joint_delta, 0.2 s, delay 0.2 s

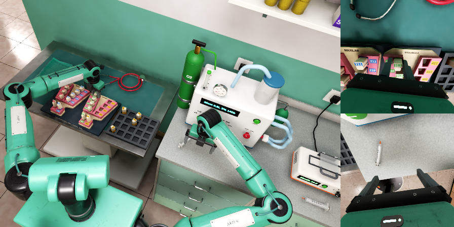R joints 105 55 -88 113 -77 99 -121, 513 -264 256, 0 0 -100, 0 -100 0, 110. L joints 90 47 -100 72 93 -80 15, 699 389 62, -1 0 -100, -17 -98 0, 31. Torso joints 530. Camera -79 -243 1248, 57 13 -81, 36 -93 11

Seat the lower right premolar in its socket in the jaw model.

R501501500501500500501500 L508502504503501489501499
